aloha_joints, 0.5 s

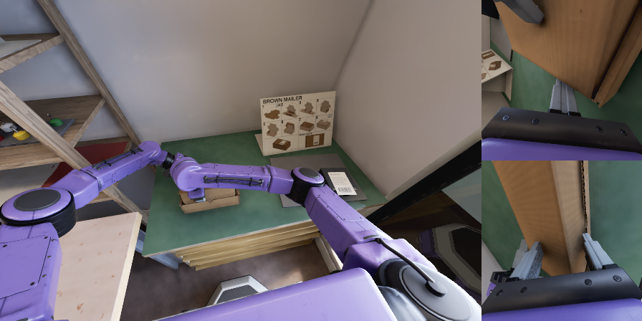R joints 67 6 102 93 -91 -120 30, 483 74 111, 33 0 -94, -94 1 -33, 69. L joints 88 27 63 57 -4 -72 24, 603 98 66, -11 -71 -70, -8 71 -70, 0. Torso joints 831. Base. Head -11 49. Camera 126 -16 664, 65 -13 -75, -20 -98 0
[1.533, 0.479, 1.094, 0.988, -0.068, -1.252, 0.417, 0.00, 1.176, 0.110, 1.787, 1.618, -1.589, -2.088, 0.526, 0.74, 0.831, 0.000, 0.000, 0.000, -0.199, 0.850]

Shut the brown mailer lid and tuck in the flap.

[1.531, 0.477, 1.095, 0.984, -0.067, -1.254, 0.416, 0.00, 1.188, 0.047, 1.872, 1.401, -1.268, -2.180, 0.450, 0.72, 0.832, 0.000, 0.000, 0.000, -0.199, 0.850]
